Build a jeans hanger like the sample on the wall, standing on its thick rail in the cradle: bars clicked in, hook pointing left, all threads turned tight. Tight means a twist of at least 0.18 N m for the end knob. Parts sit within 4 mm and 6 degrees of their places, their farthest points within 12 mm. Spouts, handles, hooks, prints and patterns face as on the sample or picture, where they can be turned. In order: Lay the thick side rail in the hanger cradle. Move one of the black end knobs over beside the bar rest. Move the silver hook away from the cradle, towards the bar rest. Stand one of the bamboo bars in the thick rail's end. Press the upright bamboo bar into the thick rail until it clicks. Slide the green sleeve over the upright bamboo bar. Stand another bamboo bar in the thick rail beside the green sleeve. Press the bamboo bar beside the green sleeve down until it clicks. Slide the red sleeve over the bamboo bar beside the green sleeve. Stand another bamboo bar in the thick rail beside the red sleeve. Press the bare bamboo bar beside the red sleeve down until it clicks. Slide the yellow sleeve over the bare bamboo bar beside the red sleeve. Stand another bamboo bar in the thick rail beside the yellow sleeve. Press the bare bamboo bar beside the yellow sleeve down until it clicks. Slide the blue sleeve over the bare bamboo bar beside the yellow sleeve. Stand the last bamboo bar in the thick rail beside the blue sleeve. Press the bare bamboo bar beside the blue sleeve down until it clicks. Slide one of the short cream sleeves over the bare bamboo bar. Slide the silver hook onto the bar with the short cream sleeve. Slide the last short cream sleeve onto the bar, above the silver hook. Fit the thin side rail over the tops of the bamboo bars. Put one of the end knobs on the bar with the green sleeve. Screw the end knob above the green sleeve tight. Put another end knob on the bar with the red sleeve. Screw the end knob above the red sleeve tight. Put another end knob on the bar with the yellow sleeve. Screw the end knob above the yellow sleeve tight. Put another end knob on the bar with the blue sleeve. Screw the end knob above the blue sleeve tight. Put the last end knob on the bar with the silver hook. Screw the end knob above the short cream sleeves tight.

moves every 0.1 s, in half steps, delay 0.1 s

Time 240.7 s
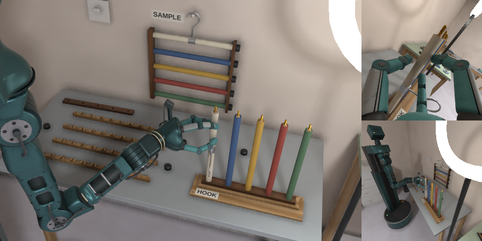C540 R529697475598499518518500402043t500470653i526515653m474515652e421726423

R466500495i499500500
R447502493
R428506505499498507500
R415516527496496520500
R413522550495494530500
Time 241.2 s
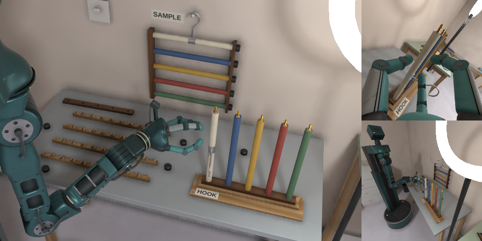C540 R514699477598505519519500402042t500471652i525514652m474515652e410726418

R418528564494494537500
R424530572496494540500
R429530576496496540500
R429530581494498541500
R429528582494500541500
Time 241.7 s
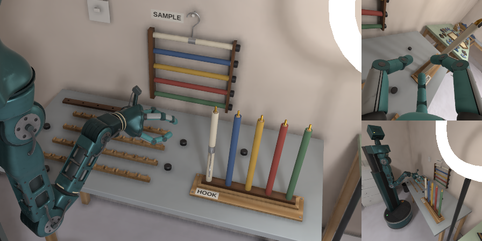C540 R493707495590538522523502403042t500471652i525514652m474515652e416726422

R429528585494500541500
R429530585494500541500
R427528586493500539500
R429528585493502539500
R429528587493502539500
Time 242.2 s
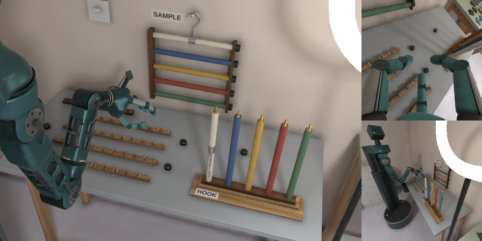C540 R476714514574565518521503402042t500471652i525514652m474515652e421724439

R429528587493502539500
R427526586493502539500
R426526584493502539500
R429526585493502539500
R429526585492504538500
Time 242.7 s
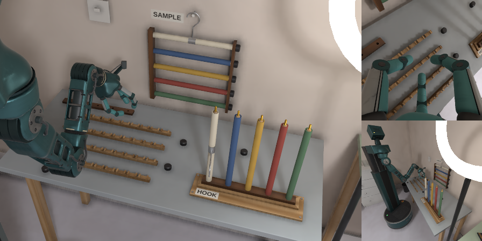C540 R456722536548587511517503401042t500471652i525514652m474515652e422716460

R429526585494504537500
R429528585496502536500
R429530585496502536500
R430532584496502536500
R436532581496502531500
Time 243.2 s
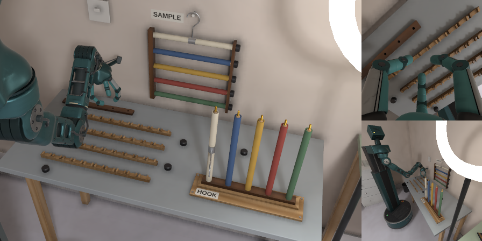C540 R435731559516599502513500401042t500471652i525514652m474515652e421701481

R445532573497502526500
R459526556501502520500
R474520538502502513500
R488510520501500506500
R496504509
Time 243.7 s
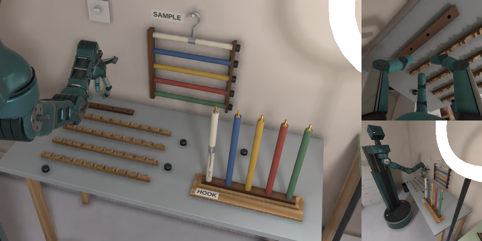C540 R425737572501600499511499401042t500471652i525514652m474515652e421691489

hold
hold
hold
R501510502t500494500i505503500m495503500
R499522503502502499500t500489500i510506500m491505500
R498538505502504499500t500490500m491505500
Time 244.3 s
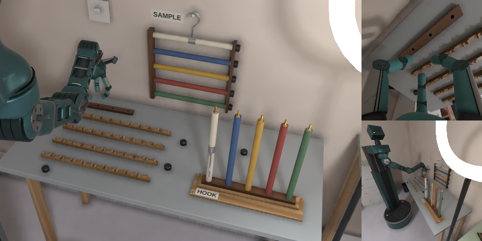C540 R424737572500600500512500401044t500469653i526515652m473515652e421690490

R497548508
R500550509501504502500
R499548507
R500544504502502499500
R499540503502502499500
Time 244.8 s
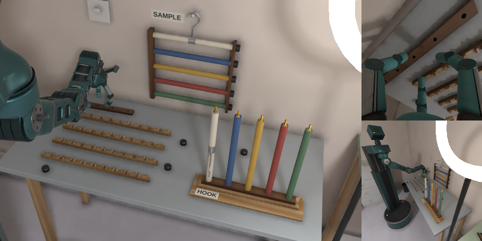C540 R424749574500600500508500400065t500459653i535520652m465520652e420689491

R500534500
R500526500
R500516500
hold
hold
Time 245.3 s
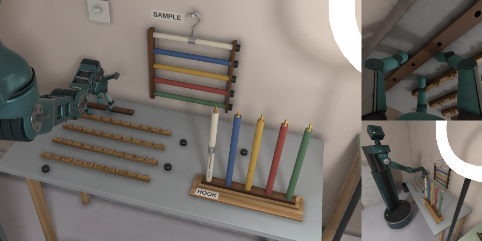C540 R424756575500600501508501400065t500459653i535520652m464521652e420688492

Rt500503500i498499501m502499501
Rt500505500i496498501m504498501
Rt500505500i496498500
Rt500505500i495497500m505497500
Rt500505500i495497500m505497500
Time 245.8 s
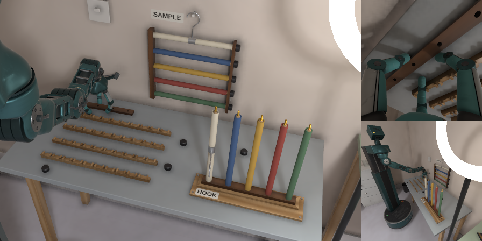C540 R424756575500600501508501400059t500464653i533519653m466520653e420687492

R502508499t500501500i495497500
Rt500499500m505497500
Ri495497500m505497500
Ri495497500
Ri495497500m505497500
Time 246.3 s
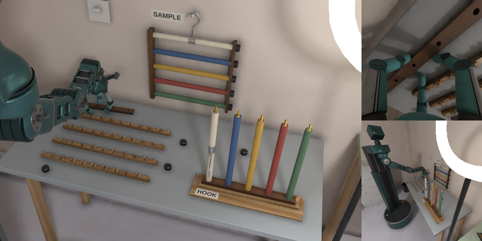C540 R424756575500600501508501400052t500465653i529517653m471517653e420688492

Ri495497500m505497500
Ri495497500m505497500
Ri495497500m505497500
Ri495497500m505497500
Ri495497500m505497500
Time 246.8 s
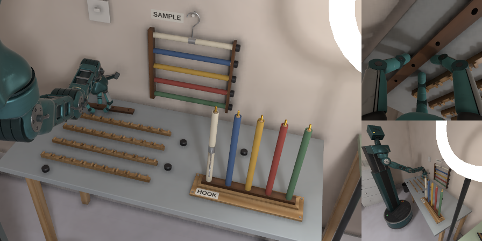C540 R424756575500600501507501400043t500465653i524514653m478513653e420688492

Ri495497500m505497500
Ri494497500m505497500
Rm505497500
Ri494497500m505497500
Ri494496500m505497500
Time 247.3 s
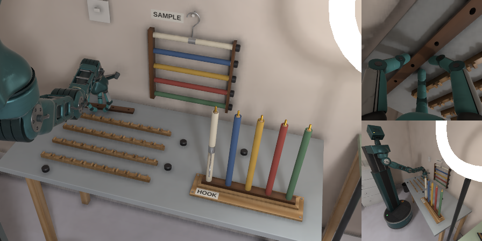C540 R425756575501600501507501400035t500464653i521512653m484509653e420688492

Ri494496499m505497500
Ri493496499m505497500
Ri494496499m505497499
Rm505497500
Ri495497500m505497500
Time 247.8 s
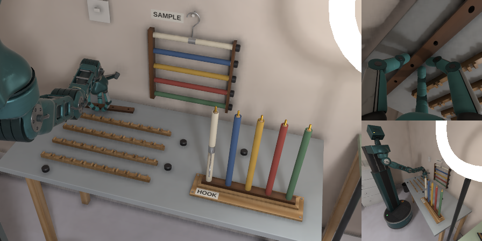C540 R424756575501600501508501400026t500464653i515509653m492505653e420688492

Ri495497500
Ri494497499m501500499
Ri494497499m500500499
Ri494497499
hold
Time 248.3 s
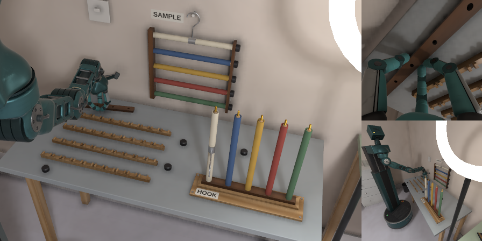C540 R424756575500600501508501400021t500463653i510506653m494503652e420688492

Ri495497499
Ri495497499
Rt500504499i496498498m503498499
Rt500508498i492496495m507496496
Rt500511497i488493493m511494493
Rt500511497
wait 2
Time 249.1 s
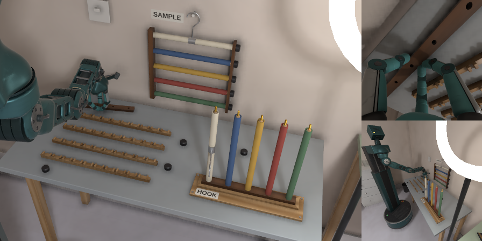C540 R424756575500600501507501400017t500464653i508505652m496503652e420688492

R496496497
R498482496
R501462497500498500500
R505450493i489494493
R512448476
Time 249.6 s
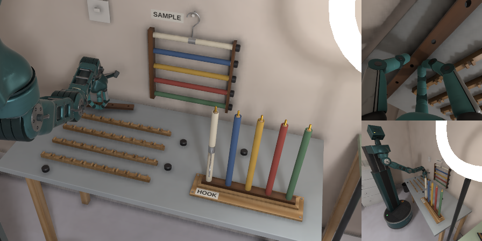C540 R424751574500600501508501400017t500464653i508504652m496503652e420690490

R521454456
R527466442
R529472438498502501500
R524482450
R515488468
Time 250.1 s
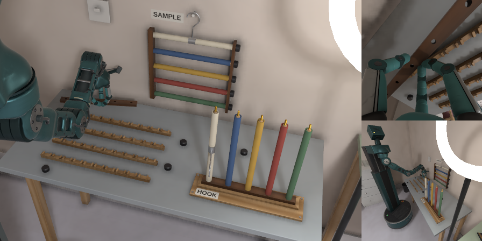C540 R430741562500600501508501400017t500464653i508504652m496503652e423702480

R508496485
hold
hold
hold
R500498500
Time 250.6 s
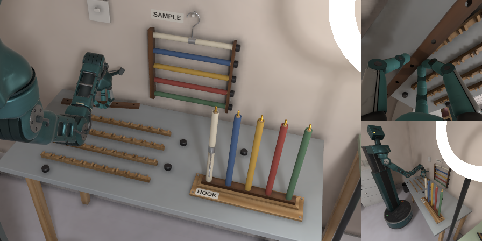C540 R431741559500600501507501400017t500464653i508504652m496503652e424702479

R500490500e498492501
R500474500e499476498
R500456500e498460501
R500446500e498454501
R500448500e498456501
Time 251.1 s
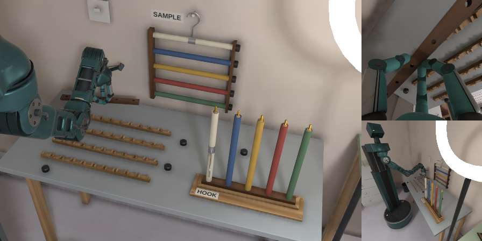C540 R431733559500600501507501400017t500464653i508504652m496503652e424696479

R500454500e498458501
R500466500e499460498
R500482500e498472496
Re498488496
hold
